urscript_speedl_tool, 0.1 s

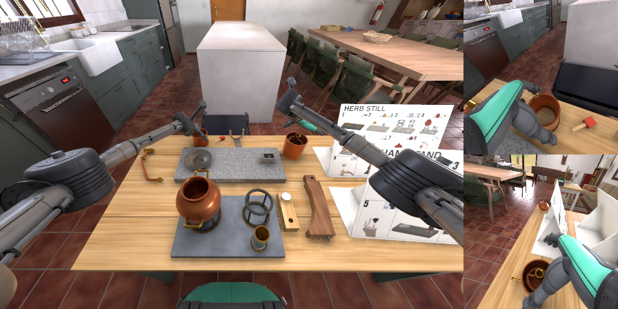R 298 388 544, 10 88 47, 99 -5 -11, 96, tips 15 -23 117, 21 117 118, 4 118 119, -13 118 115, -28 115 94. L -164 479 617, 36 88 33, 68 0 -74, 96, tips 15 11 123, 24 -105 125, 6 -105 125, -10 -40 66, -21 -39 59. Base. Head 0 38. Camera 1291, 0 71 70, 100 0 0

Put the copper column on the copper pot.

speedl(in_tool([0.000, 0.000, 0.000, 0.00, 0.00, 0.00]), a=5) # right
rq_move(0) # right
set_thumb([0.000, 0.000, 0.000]) # right
set_index([0.000, 0.000, 0.000]) # right
set_middle([0.000, 0.000, 0.000]) # right
set_ring([0.000, 0.000, 0.000]) # right
set_little([0.000, 0.000, 0.000]) # right
speedl(in_tool([-0.020, 0.000, 0.011, 0.00, 0.00, 0.00]), a=5) # left
rq_move(0) # left
set_thumb([0.000, 0.000, 0.000]) # left
set_index([0.000, 0.000, 0.000]) # left
set_middle([0.000, 0.000, 0.000]) # left
set_ring([0.000, 0.000, 0.000]) # left
set_little([0.000, 0.000, 0.000]) # left
set_base([0.000, 0.000, 0.00])
set_head([0.00, 0.00])
